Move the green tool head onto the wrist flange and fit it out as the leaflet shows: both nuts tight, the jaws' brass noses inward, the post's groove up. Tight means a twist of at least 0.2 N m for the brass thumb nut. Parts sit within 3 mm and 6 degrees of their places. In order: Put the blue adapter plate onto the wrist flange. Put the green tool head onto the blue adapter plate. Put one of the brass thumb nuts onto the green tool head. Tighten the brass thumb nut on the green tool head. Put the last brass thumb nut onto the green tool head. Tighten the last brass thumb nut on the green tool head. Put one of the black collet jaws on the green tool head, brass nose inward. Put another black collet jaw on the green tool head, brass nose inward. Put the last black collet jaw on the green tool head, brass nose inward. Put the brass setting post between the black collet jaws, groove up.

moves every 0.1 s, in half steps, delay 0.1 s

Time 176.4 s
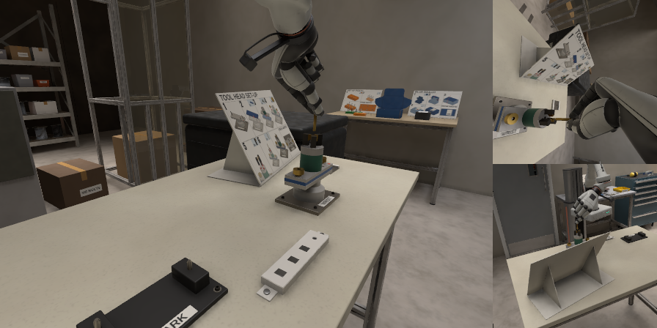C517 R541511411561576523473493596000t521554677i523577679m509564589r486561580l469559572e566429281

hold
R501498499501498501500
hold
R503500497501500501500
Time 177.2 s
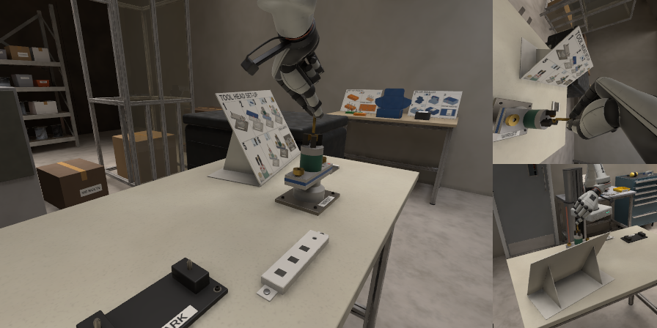C517 R541513410559576526471490595000t521554677i523577679m509564589r486561580l469559572e566428280

R501510499
R501508499
R500508497
R500508497
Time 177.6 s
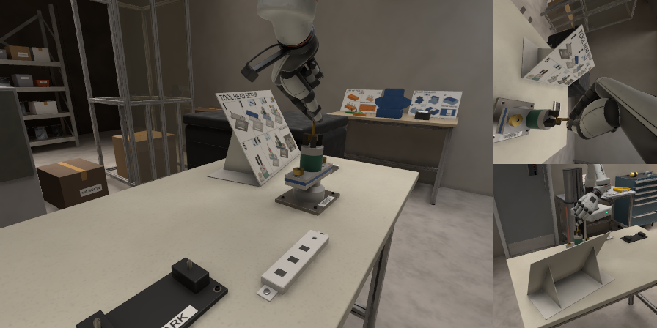C517 R541516410559576525472490595000t521554677i523577679m509564589r486561580l469559572e566429281

R503510497
R503510497
R501508499
R500508497
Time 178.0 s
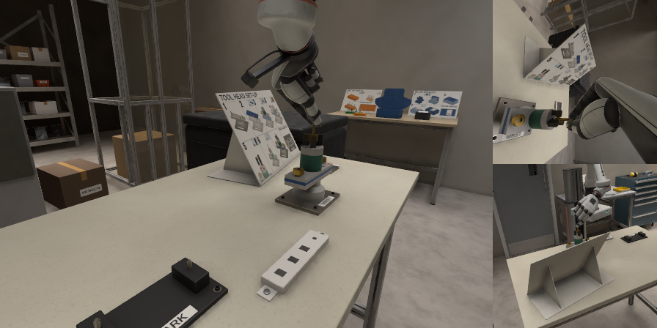C517 R541518410559576525472490595000t521554677i523577679m509564589r486561580l469559572e565429282

R501510496
R503510497
R501508499
R501508499
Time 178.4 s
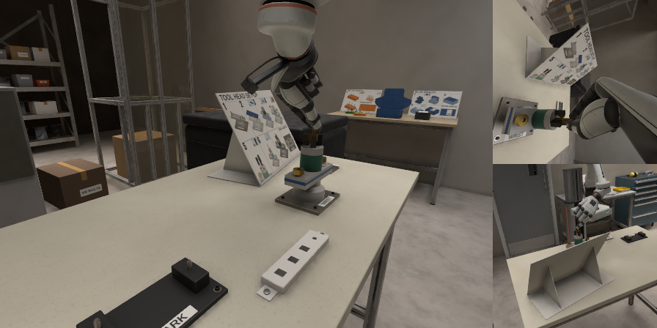C517 R541520410559576525471490595000t521554677i523577679m509564589r486561580l469559572e565430282

R501508499
R501508499
R500508497
R501506496
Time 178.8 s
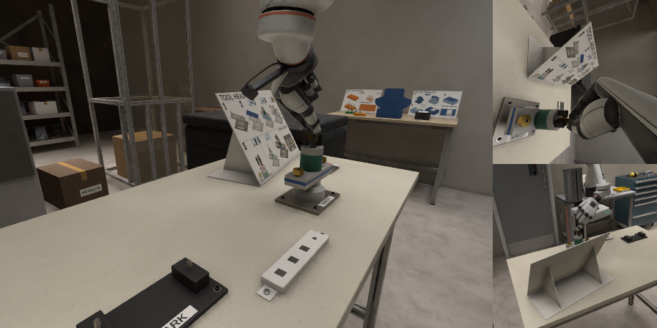C517 R541523410559576525471490595000t521554677i523577679m509564589r486561580l469559572e565431283

R503498497
hold
hold
hold
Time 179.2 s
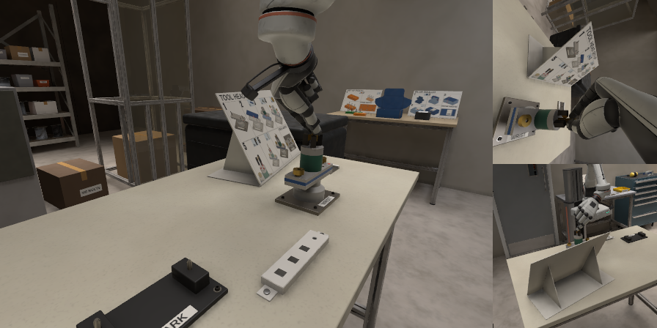C517 R541523410559576525471490595000t521554677i523577679m509564589r486561580l469559572e565431283

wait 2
Rt502506498i501494498
Rt500501500i500499500
Rt500499500i500501500
Rt500499500i500501500
Rt501498500i500502500
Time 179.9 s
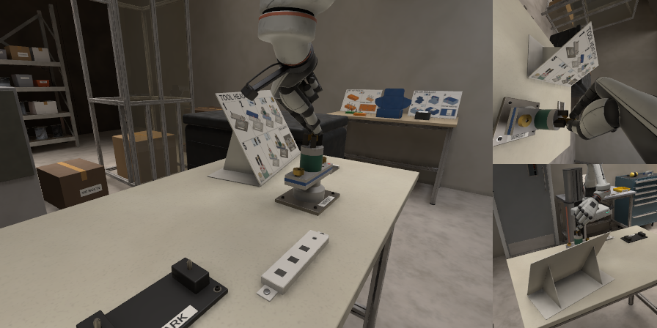C517 R541523410559576525471490595000t521553677i523578679m509564589r486561580l469559572e565431283

Rt501498500i500503500
Rt501494500i499509500m500500503r500499502l500499502
Rt500489500i498512499m500498509r500499505l501496504
Rt500486500i499514499m500499506r500498505l501497507
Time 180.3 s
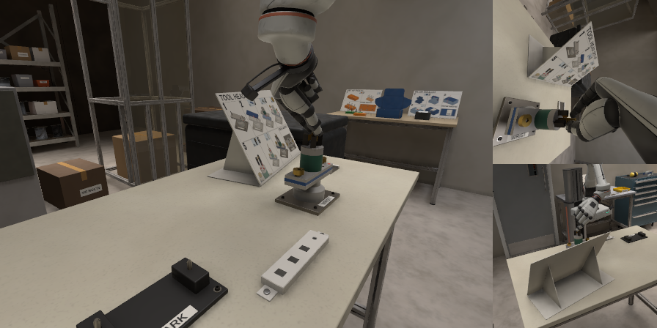C517 R541523410559576525471490595005t521548677i522584679m509564591r486560581l469558573e565431283

Rt500484499i499515499m500499509r500498509l501499504
Rt500483500i500516500m500499507l501500503
Rt500483500i500516500m500498505r500499506l501500502
Rt500484500i500515500m499500503r500500503l500500502
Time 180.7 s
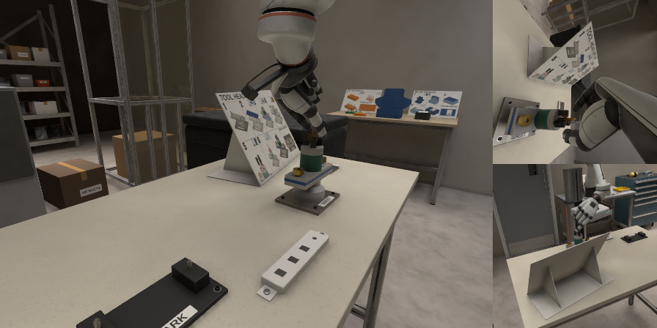C517 R541523410559576525471490595035t521527677i522605678m509562602r486558591l470556580e565431283

Rt500491500m499500503r500500502l500500502
Rl500500502
Rm500500501l501500503
hold
Rr500500501
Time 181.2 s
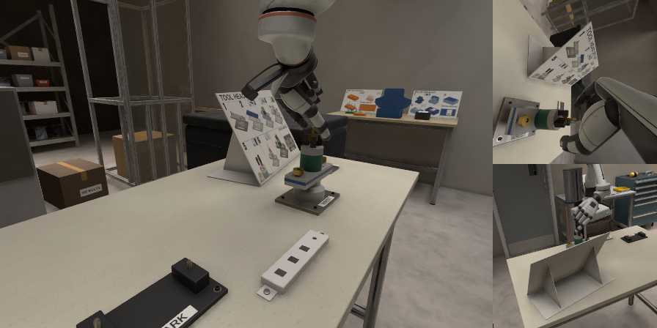C517 R541523410559576525471490595053t521515677i521617678m508562606r486557593l469556583e565431283

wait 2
R498492496
R493476493
R484456488
R481438480
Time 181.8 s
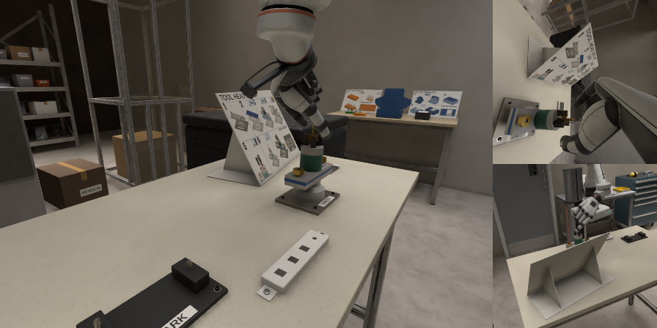C517 R540521410559576526471490595053t521515677i522617678m508562605r486557594l470556584e565430282

R483432471
R495436458
R504440445
R514448440
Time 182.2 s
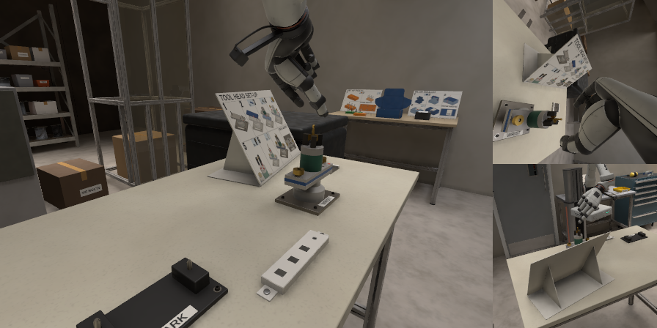C517 R536508404559576526471490595053t521515677i522617678m508562606r486557594l470556584e567426276

R517456443
R515468454
R511478467
R506490484
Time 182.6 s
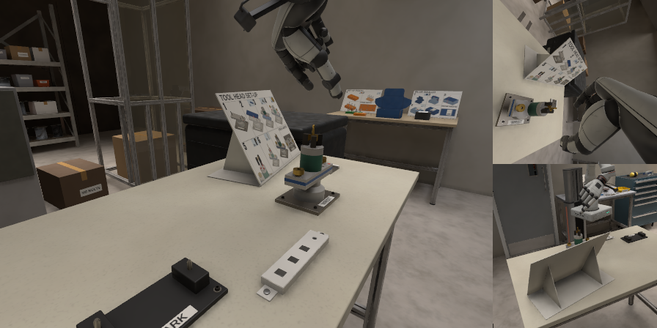C517 R539498393559576527471489595053t521515677i522617678m508562606r486557594l470556584e573420265

hold
hold
hold
hold
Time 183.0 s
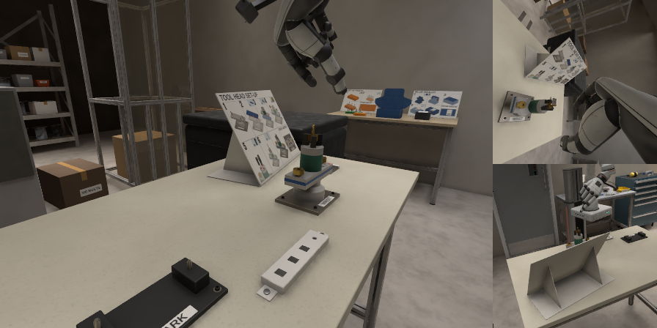C517 R539497391559576526471490595053t521515677i522617678m508562606r486557594l470556584e573419264

hold
hold
hold
hold
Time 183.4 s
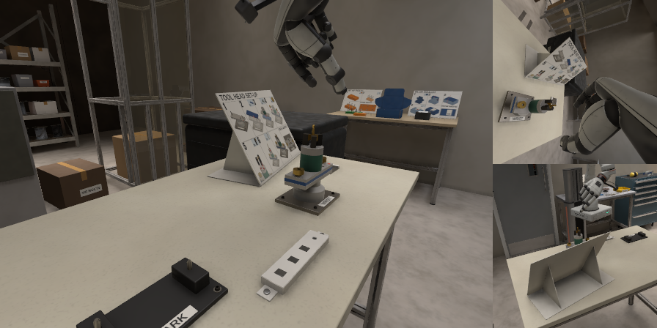C517 R539497391559576525471490595053t521515677i522617678m508562606r486557594l470556584e573420264

hold
hold
hold
hold
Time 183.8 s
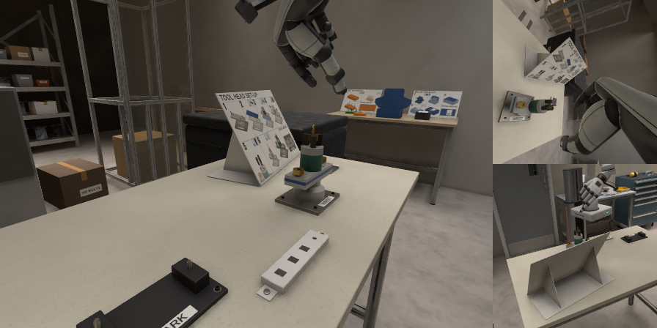C517 R539497391559576525471490595053t521515677i522617678m508562606r486557594l470556584e573420264

done
